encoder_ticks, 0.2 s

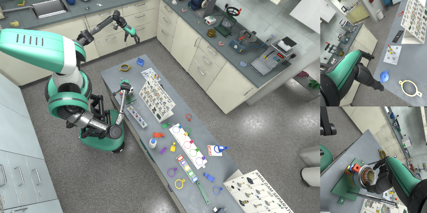R joints 47 29 -64 114 67 -66 -45, 352 68 115, 26 10 -96, -33 95 1, 36, tips 15 11 124, 15 81 125, 7 43 69, -10 41 60, -22 40 55. L joints 32 65 3 102 79 -90 -8, 467 400 326, 0 0 -100, -92 39 0, 95, tips 15 8 124, 23 -100 126, 7 -102 126, -10 -40 66, -22 -39 60. Torso joints 336. Base. Camera 351 -679 1214, 20 42 -88, 96 -25 10
2583,2381,1320,3341,2808,1297,1536,36,15,11,124,15,81,125,7,43,69,-10,41,60,-22,40,55,2410,2792,2077,3214,2945,1028,1955,95,15,8,124,23,-100,126,7,-102,126,-10,-40,66,-22,-39,60,336,0,0,2048

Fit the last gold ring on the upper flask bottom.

2597,2379,1330,3353,2818,1280,1550,35,15,11,124,15,81,125,7,44,73,-10,40,65,-21,39,58,2365,2792,2111,3221,2967,1032,1905,96,15,10,124,23,-103,125,6,-103,126,-10,-40,65,-21,-39,60,336,0,0,2048
